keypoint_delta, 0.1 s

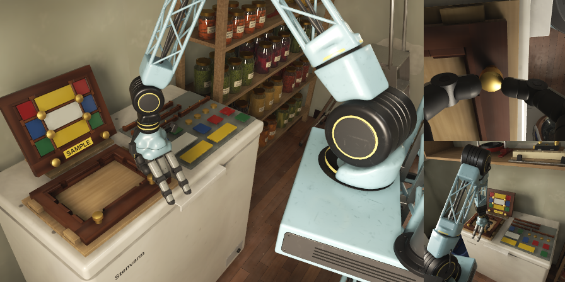R -152 731 819, -1 100 -1, 71 0 -71, 20, tips 0 -26 158, 30 124 158, 0 17 160, -30 123 158. Base. Camera 1649, 2 58 81, 100 -4 0

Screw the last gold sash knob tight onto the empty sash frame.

R499501500522500497479500506t500505499i500496504m500496499r500494505
